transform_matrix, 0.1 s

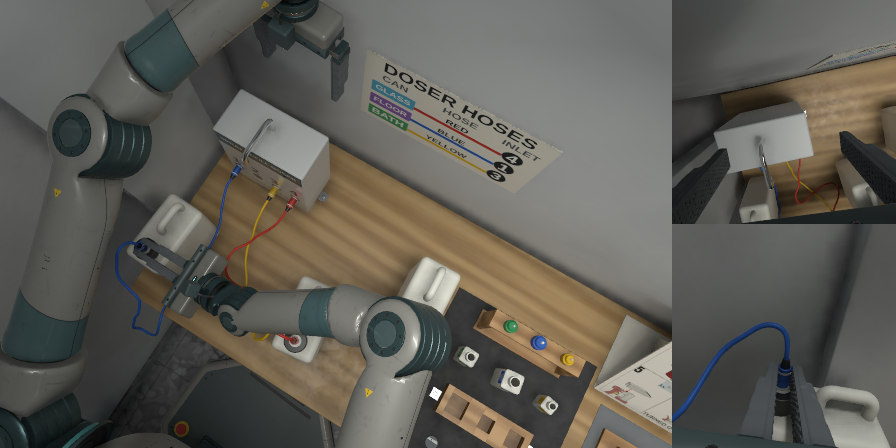R 357 361 1025, -7 96 -28, 100 7 -1, 15. L 753 241 1263, 0 0 -100, 0 -100 0, 128. Camera 422 -56 2000, 20 13 -97, 57 -82 0
right matrix: -0.014 0.997 -0.072 0.357 0.275 0.073 0.959 0.361 0.961 -0.007 -0.275 1.025; gripper: 0.015
left matrix: 1.000 0.001 -0.002 0.753 0.001 -1.000 -0.001 0.241 -0.002 0.001 -1.000 1.263; gripper: 0.128

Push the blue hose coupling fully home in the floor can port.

right matrix: -0.015 0.997 -0.071 0.357 0.274 0.073 0.959 0.361 0.962 -0.005 -0.274 1.021; gripper: 0.000
left matrix: 1.000 0.001 -0.001 0.753 0.001 -1.000 0.000 0.241 -0.001 0.000 -1.000 1.263
